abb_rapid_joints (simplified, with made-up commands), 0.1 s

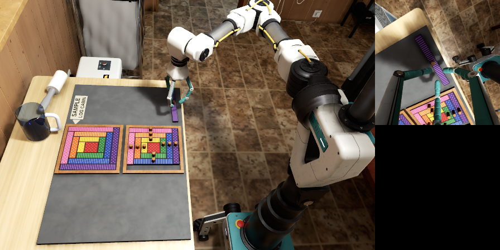R joints 84 85 -82 132 88 -89 -76, 424 -395 67, 0 1 -100, -54 84 1, 34, tips 0 -24 200, 20 12 200, -20 12 200. Torso joints 289. Base. Camera 530 456 953, -13 -63 -77, -99 7 11
MoveAbsJ [84.3,85.5,-81.6,132.5,87.9,-88.9,-75.7], v10, fine, tool0;
g_MoveTo 33.9;
Set_thumb [0.0,-23.6,199.8];
Set_index [20.3,11.5,200.0];
Set_middle [-19.9,11.7,199.7];
Set_torso [288.6];
Set_base [0.0,0.0,0.0];

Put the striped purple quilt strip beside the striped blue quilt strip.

MoveAbsJ [83.1,87.7,-81.8,130.1,87.0,-87.7,-80.2], v200, fine, tool0;
Set_index [20.5,11.5,199.9];
Set_middle [-20.8,11.9,199.6];
Set_base [-0.1,0.1,0.0];
